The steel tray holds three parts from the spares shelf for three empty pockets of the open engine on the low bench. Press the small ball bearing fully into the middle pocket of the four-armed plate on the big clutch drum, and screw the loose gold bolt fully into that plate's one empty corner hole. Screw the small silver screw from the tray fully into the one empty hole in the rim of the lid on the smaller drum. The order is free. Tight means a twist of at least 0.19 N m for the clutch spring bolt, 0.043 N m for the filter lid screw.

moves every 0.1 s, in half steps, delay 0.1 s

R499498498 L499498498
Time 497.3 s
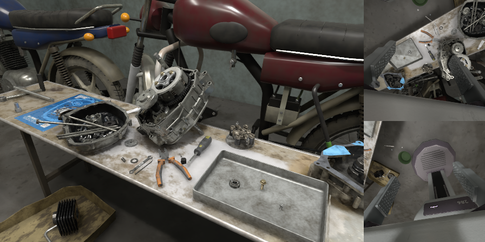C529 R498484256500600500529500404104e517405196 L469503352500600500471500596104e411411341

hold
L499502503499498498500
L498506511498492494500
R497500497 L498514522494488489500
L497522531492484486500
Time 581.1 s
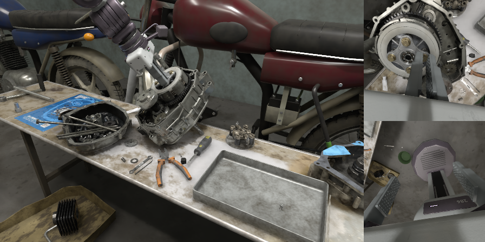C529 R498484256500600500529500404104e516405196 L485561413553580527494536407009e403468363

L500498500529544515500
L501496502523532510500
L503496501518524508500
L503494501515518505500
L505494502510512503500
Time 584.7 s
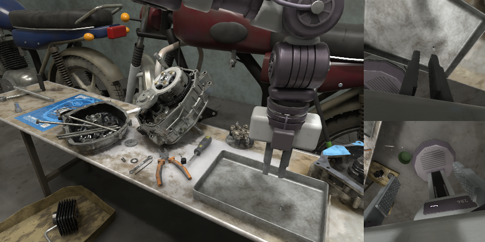C529 R498484256500600500529500404104e516405196 L543587339502600503595499468018e485493345

L518550474495472504500
L503534492498486501500
hold
L498502501
hold
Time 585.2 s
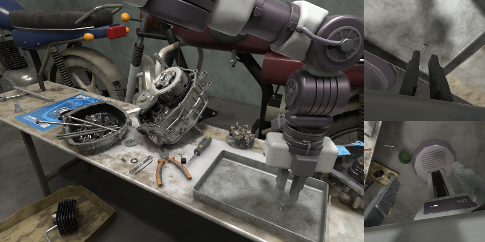C529 R498484256500600500529500404104e515405196 L548596335500600499599500485018e494499333

hold
hold
hold
L497498497
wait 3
L497500499502506499500
L497504499502514499500
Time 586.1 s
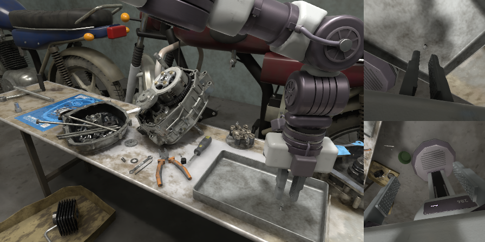C529 R498484256500600500529500404104e515405196 L548596335500600499599500485018e494499334

L497510499500524500500
L497514497500532500500
L495514498500534500500
L497514497500534500500
L497514499500526500500
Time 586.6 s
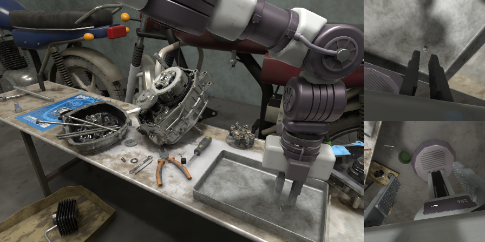C529 R498484256500600500529500404104e515405196 L547599335500600500594500465018e494500333

L497514497500520500500
L496516500502510499500
L497516499
L499512498
hold
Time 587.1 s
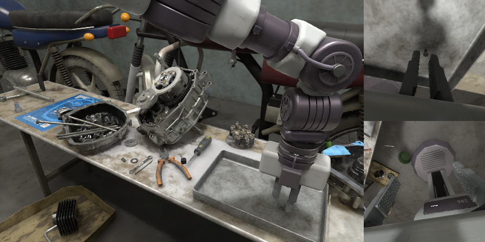C529 R498484256500600500529500404104e515405196 L547603335500600500588500452018e495502331

hold
L497496499
L497496499500500500482
hold
hold
hold
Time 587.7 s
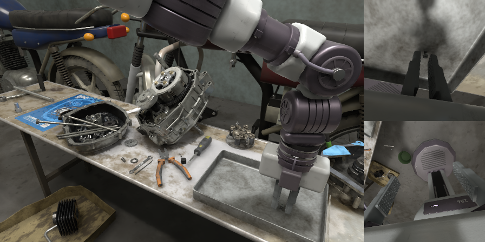C529 R498484256500600500529500404104e515405196 L547604335500600500588500452012e496502330

hold
hold
hold
hold
L497474499
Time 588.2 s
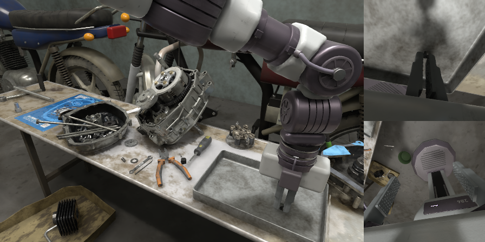C529 R498484256500600500529500404104e515405196 L547604335500600500588500452007e496502330

L496450500
L488420507500492496500
L470412516500484494500
L448422532500470487500
L429444544500458483500
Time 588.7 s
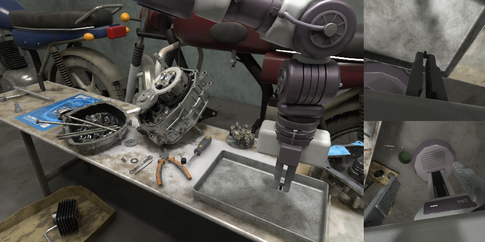C529 R498484256500600500529500404104e516405196 L544589337503600501591497458007e489495340

L420460554501452480500
L418464554501450480500e379486571
L420466554501450480500e383478559
L418466554500450478500
L420466556499450479500
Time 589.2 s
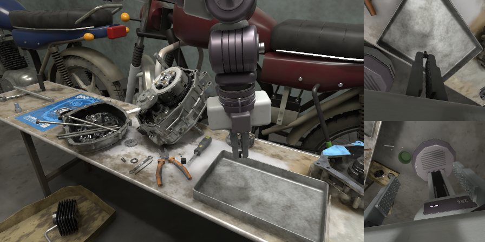C529 R498484256500600500529500404104e516405196 L525580350519598507598481497007e460491360

L419464556499450479500
L420464556496452478500
L420464554493454477500
L420462554490454474500
L420462554489454472500
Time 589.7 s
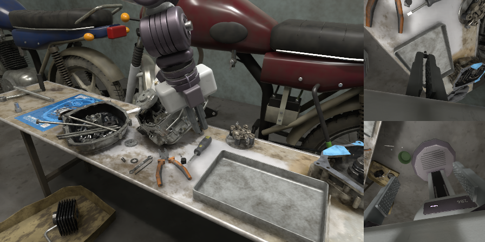C529 R498484256500600500529500404104e516405196 L505571364533593514586464537007e430483367

L420464554488456473500
L420464554488456473500
L420462554488456473500
L419462556488456473500
L417464559488460473500e418450463
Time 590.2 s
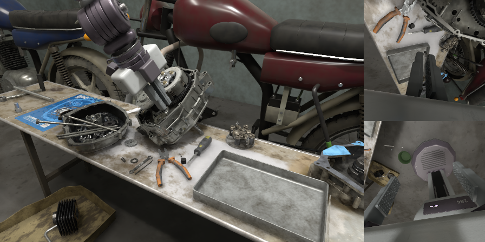C529 R498484256500600500529500404104e516405196 L485563377547586521555453569007e401469362

L418468565491464476500e426460462
L429482572494476483500e449478472
L446500572497488493500
L479518551
L504526526
